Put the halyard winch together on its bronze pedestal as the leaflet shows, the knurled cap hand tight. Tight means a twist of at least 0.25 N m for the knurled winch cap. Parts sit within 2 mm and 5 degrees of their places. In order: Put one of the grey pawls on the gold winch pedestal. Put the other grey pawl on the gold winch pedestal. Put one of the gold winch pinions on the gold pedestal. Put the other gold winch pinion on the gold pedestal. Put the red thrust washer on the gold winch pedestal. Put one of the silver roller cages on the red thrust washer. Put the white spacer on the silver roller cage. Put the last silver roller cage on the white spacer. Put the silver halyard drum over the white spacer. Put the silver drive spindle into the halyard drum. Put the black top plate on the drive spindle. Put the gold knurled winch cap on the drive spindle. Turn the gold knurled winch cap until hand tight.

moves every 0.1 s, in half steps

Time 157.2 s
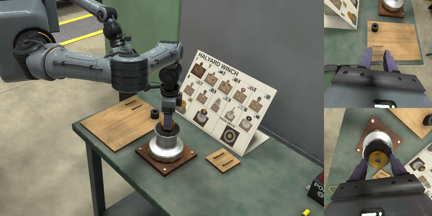C536 R516720528500600500507500600066e486630465 L474726619539570441417500445034e389660705

R492420473e473436478
R487418453e461442459
R482424437e450452446
R480440436e452470446
R485458451e463480461
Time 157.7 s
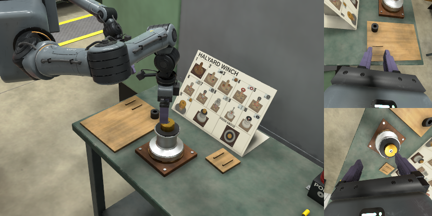C536 R512700514500600500507500600094e475616454 L474726618539570441417500445034e389660705

R490474471e477484480
R497490488
R500498498
hold
R500500500
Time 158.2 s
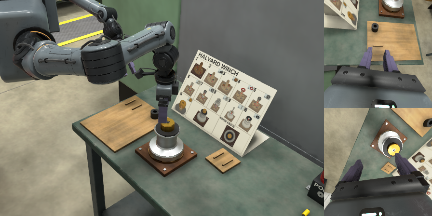C536 R511698511500600500507500600094e472614451 L474726619539570441417500445034e389660705

hold
hold
hold
hold
hold
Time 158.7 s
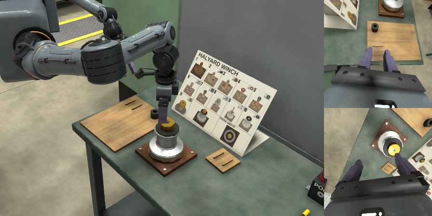C536 R511698511500600500507500600094e472614451 L474726619539570441417500445034e389660705

done
